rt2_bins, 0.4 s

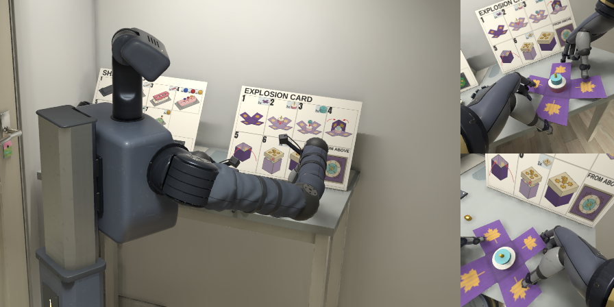R 636 16 24, -36 23 -90, 84 51 -21, 72, tips 15 -12 123, 15 106 124, 6 44 74, -10 40 66, -21 39 60. L 510 92 24, 36 -22 -91, -84 -50 -21, 69, tips 15 12 123, 15 -101 125, 6 -43 74, -10 -40 66, -21 -39 60. Base. Camera -809 -1343 921, 62 70 -36, 76 -65 4

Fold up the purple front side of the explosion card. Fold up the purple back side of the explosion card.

0 119 128 138 129 129 128 64 128 128 128 128 128 128 128 128 128 128 128 128 128 128 128 136 128 137 126 128 128 70 128 128 128 128 128 128 128 128 128 128 128 128 128 128 128 128 128 128
